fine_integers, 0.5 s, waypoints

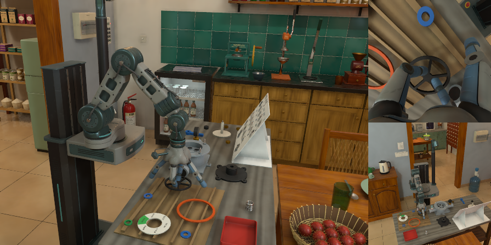R 439 -127 47, 0 0 -100, -4 100 0, 18, tips 0 -18 157, 108 0 150, 0 19 157, -114 0 147. Base. Camera 816 -1187 705, -30 89 -34, 94 33 3
43893,-12668,4722,592,-31394,42,1796,0,-1816,15728,10777,0,15001,0,1880,15739,-11365,0,14696,0,0,0

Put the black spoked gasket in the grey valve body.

43887,-12674,6245,593,-31376,42,296,0,-1494,15611,10557,0,15143,0,1193,15430,-11348,0,14705,0,1,0
